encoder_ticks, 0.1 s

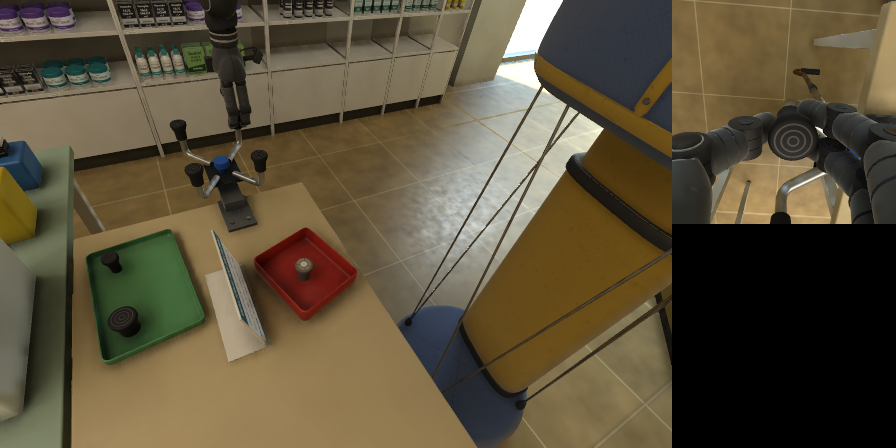R joints 93 61 -119 100 -64 -4 26, 692 -505 1000, 0 0 -100, -20 98 0, 13, tips 0 -16 176, 15 20 178, -15 19 178. Torso joints 946. Base. Camera 702 333 1457, -25 -65 -72, -96 28 8
3107,2747,699,3184,1318,2008,2345,13,0,-16,176,15,20,178,-15,19,178,946,0,0,2048

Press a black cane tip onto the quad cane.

3092,2742,699,3176,1332,2002,2340,0,0,5,167,15,4,171,-15,1,171,946,0,0,2048
